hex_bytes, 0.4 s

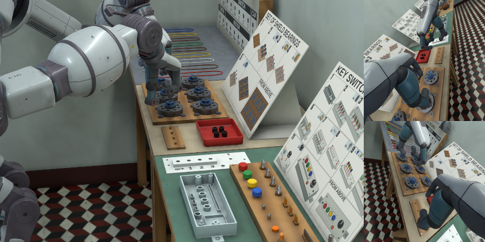R -52 613 1547, 0 100 0, 59 0 81, 27, tips 24 25 133, 25 91 135, 9 54 93. L -82 599 1749, 0 100 0, -70 0 71, 27, tips 24 -25 133, 25 -91 135, 9 -54 93. Base. Camera 707, 0 40 92, 100 1 0

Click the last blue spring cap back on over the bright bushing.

done
